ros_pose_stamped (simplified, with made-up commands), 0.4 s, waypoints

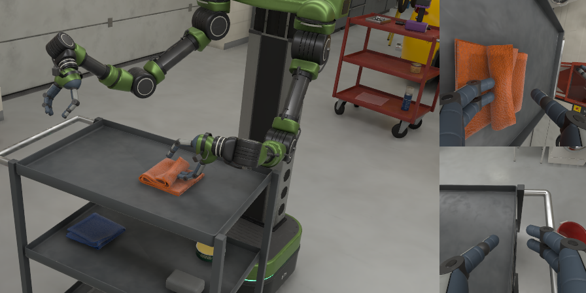R 765 -342 963, 59 17 -79, 27 -96 0, 40, tips 0 -29 145, 12 28 147, -12 28 147. L 680 98 895, 24 -72 -65, 7 -65 75, 54, tips 0 36 145, 12 -35 147, -12 -35 147. Camera 1776 926 1637, -76 -47 -44, -56 82 8
right_pose: {position: {x: 0.7645, y: -0.3423, z: 0.9630}, orientation: {x: -0.936, y: -0.131, z: -0.323, w: 0.044}}
right_gripper: {position: 0.0403}
right_thumb: {thumb_x: 0.0000, thumb_y: -0.0291, thumb_z: 0.1455}
right_index: {index_x: 0.0115, index_y: 0.0282, index_z: 0.1465}
right_middle: {middle_x: -0.0115, middle_y: 0.0284, middle_z: 0.1467}
left_pose: {position: {x: 0.6796, y: 0.0978, z: 0.8946}, orientation: {x: 0.904, y: 0.083, z: 0.094, w: 0.409}}
left_gripper: {position: 0.0537}
left_thumb: {thumb_x: 0.0000, thumb_y: 0.0359, thumb_z: 0.1455}
left_index: {index_x: 0.0115, index_y: -0.0349, index_z: 0.1465}
left_middle: {middle_x: -0.0115, middle_y: -0.0347, middle_z: 0.1467}

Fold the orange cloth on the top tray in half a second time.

right_pose: {position: {x: 0.7645, y: -0.3424, z: 0.9629}, orientation: {x: -0.936, y: -0.131, z: -0.323, w: 0.044}}
right_gripper: {position: 0.0400}
right_thumb: {thumb_x: 0.0000, thumb_y: -0.0289, thumb_z: 0.1454}
right_index: {index_x: 0.0115, index_y: 0.0284, index_z: 0.1467}
right_middle: {middle_x: -0.0115, middle_y: 0.0288, middle_z: 0.1468}
left_pose: {position: {x: 0.6791, y: 0.1007, z: 0.8938}, orientation: {x: 0.904, y: 0.083, z: 0.094, w: 0.409}}
left_gripper: {position: 0.0521}
left_thumb: {thumb_x: 0.0000, thumb_y: 0.0351, thumb_z: 0.1455}
left_index: {index_x: 0.0115, index_y: -0.0340, index_z: 0.1465}
left_middle: {middle_x: -0.0115, middle_y: -0.0342, middle_z: 0.1467}
